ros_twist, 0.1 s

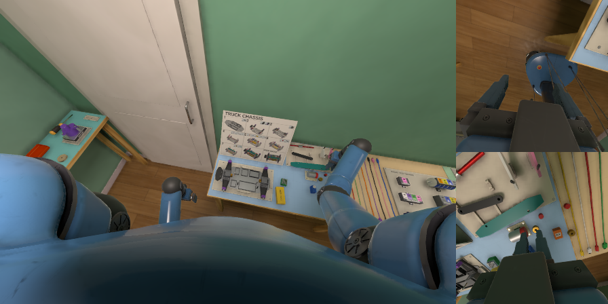R 509 -532 934, 0 0 -100, -34 -94 0, 19. L 255 250 904, 0 0 -100, 0 -100 0, 94. Base. Camera 96 7 1727, 49 5 -87, 11 -99 0

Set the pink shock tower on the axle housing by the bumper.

right_twist: {linear: {x: 0.000, y: 0.000, z: 0.000}, angular: {x: 0.00, y: 0.00, z: 0.00}}
right_gripper: {position: 0.018}
left_twist: {linear: {x: 0.000, y: 0.000, z: 0.000}, angular: {x: 0.00, y: 0.00, z: 0.00}}
left_gripper: {position: 0.094}
cmd_vel: {linear: {x: -0.006, y: -0.072}, angular: {z: 0.09}}
